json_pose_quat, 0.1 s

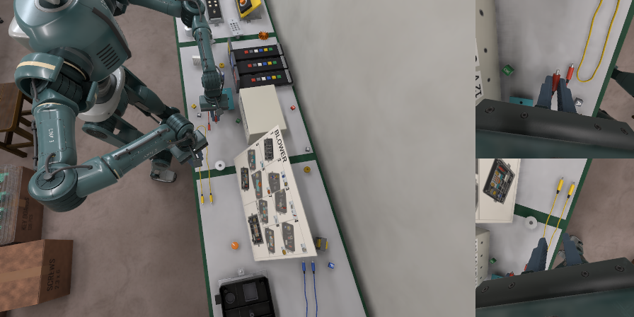R 416 -318 176, 10 -9 -99, -70 -71 0, 28. L 455 -77 69, 3 -14 -99, -99 -17 -1, 11. Base. Camera 558 -592 948, 1 35 -94, 100 7 3
{"right": {"position": [0.416, -0.318, 0.176], "rotation": [0.024, 0.923, -0.380, 0.062], "gripper": 0.028}, "left": {"position": [0.455, -0.077, 0.069], "rotation": [0.043, 0.762, -0.643, 0.057], "gripper": 0.011}, "base": [0.000, 0.000, 0.000]}

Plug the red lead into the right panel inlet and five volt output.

{"right": {"position": [0.414, -0.296, 0.172], "rotation": [0.026, 0.912, -0.404, 0.061]}, "left": {"position": [0.451, -0.062, 0.114], "rotation": [0.042, 0.765, -0.641, 0.057], "gripper": 0.000}}
